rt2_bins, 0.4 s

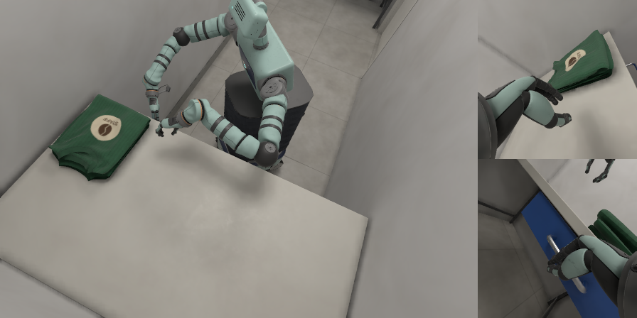R 606 -11 728, 11 36 -93, 24 89 38, 0, tips 14 33 104, 18 43 106, 4 35 101. L 579 232 961, 20 -4 -98, -96 17 -21, 29, tips 13 -18 104, 18 -60 106, 3 -60 105. Base. Camera 597 838 1898, -24 -39 -89, -93 35 10

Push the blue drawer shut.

0 98 98 139 128 128 128 90 129 110 128 128 148 127 129 148 127 127 128 128 128 128 128 163 128 128 128 128 128 128 128 128 128 128 128 128
